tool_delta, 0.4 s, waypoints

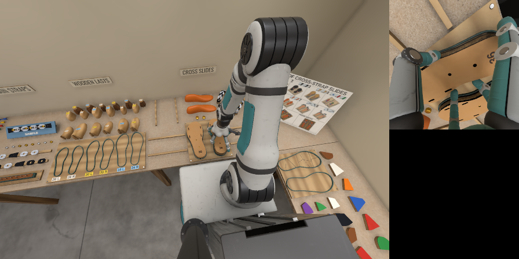R 151 814 408, 1 100 0, -98 1 -18, 83, tips 0 -53 147, 104 -33 137, 28 39 147, -28 39 147, -104 -33 136. Base. Camera 862, 0 87 49, 100 0 0

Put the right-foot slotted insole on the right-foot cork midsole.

R500499505500497501485t500503500i500500500m500497500r499498500l500500500 B500500500
